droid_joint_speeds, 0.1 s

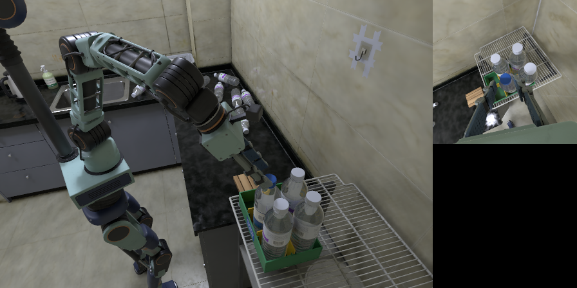R joints 65 24 -13 69 31 65 -49, 311 -584 510, 47 -29 -84, -55 -83 -2, 45. Torso joints 436. Base. Camera 17 -870 941, 40 65 -65, 82 -57 -6

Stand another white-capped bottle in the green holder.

[-0.25, -0.10, 0.03, -0.22, -0.17, 0.29, 0.33, 0.67, 0.000, 0.000, 0.000, 0.00]
